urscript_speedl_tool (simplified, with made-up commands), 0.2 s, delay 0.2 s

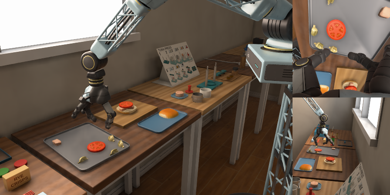R -206 508 1007, 0 100 0, -85 0 53, 52, tips 0 -47 173, 30 124 157, 0 29 160, -30 124 157. Base. Camera 606, 0 36 93, 100 0 0

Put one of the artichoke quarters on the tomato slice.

speedl(in_tool([0.194, -0.047, 0.020, 0.00, -0.01, -0.05]), a=5)
rq_move(198)
set_thumb([0.000, 0.029, -0.002])
set_index([0.000, 0.000, 0.000])
set_middle([0.000, 0.000, 0.000])
set_ring([0.000, 0.000, 0.000])
set_base([0.000, 0.000, 0.00])
